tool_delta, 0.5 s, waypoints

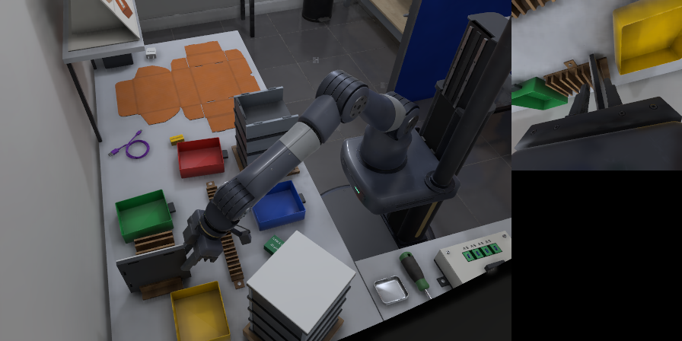R -172 882 489, -55 82 -16, 28 0 -96, 30. Base. Camera 969, 0 76 66, 100 1 0

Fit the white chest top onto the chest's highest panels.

R499500511500500500470
